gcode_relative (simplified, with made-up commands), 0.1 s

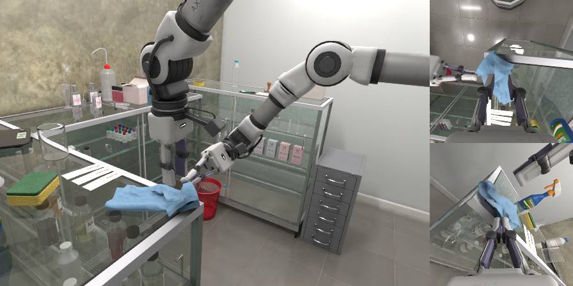R 665 34 1021, 5 97 -24, 54 17 82, 2. L 623 122 1090, 1 -10 -99, -12 99 -10, 28. Camera 275 469 1346, 55 -75 -36, -79 -61 5

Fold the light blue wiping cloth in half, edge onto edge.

T1 G91 G1 X0.0 Y0.0 Z0.0 A0.0 B0.0 C0.0 S0.2
T2 G91 G1 X5.3 Y2.3 Z9.7 A0.5 B0.3 C2.0 S27.6
